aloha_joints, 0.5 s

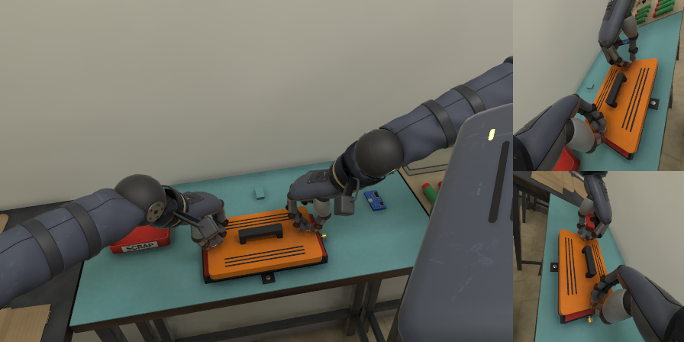R joints 124 35 -121 126 74 -42 60, 446 -42 53, 0 -1 -100, 76 65 -1, 7, tips 15 35 124, 23 55 124, 6 58 126, -10 42 57, -22 41 52. L joints 121 53 -123 118 98 -39 10, 487 139 52, 0 -1 -100, -62 78 0, 7, tips 14 -35 124, 24 -57 125, 5 -57 124, -9 -41 57, -21 -40 51. Torso joints 565. Base. Camera 19 194 608, 72 -24 -65, -36 -93 -6
[2.119, 0.918, -2.140, 2.052, 1.711, -0.679, 0.169, 0.07, 0.014, -0.035, 0.124, 0.024, -0.057, 0.125, 0.005, -0.057, 0.124, -0.009, -0.041, 0.057, -0.021, -0.040, 0.051, 2.168, 0.608, -2.111, 2.202, 1.284, -0.742, 1.051, 0.08, 0.015, 0.035, 0.124, 0.023, 0.055, 0.124, 0.006, 0.058, 0.126, -0.010, 0.042, 0.057, -0.022, 0.041, 0.052, 0.565, 0.000, 0.000, 0.000]

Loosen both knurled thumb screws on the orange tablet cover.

[2.012, 0.856, -1.966, 2.202, 1.152, -1.085, 1.256, 0.00, 0.018, -0.053, 0.117, 0.022, -0.047, 0.121, 0.005, -0.051, 0.122, -0.010, -0.042, 0.056, -0.021, -0.041, 0.051, 1.956, 0.708, -1.932, 1.998, 1.935, -0.728, -0.224, 0.00, 0.013, 0.040, 0.122, 0.023, 0.054, 0.124, 0.006, 0.051, 0.123, -0.010, 0.041, 0.060, -0.021, 0.040, 0.055, 0.564, 0.000, 0.000, 0.000]
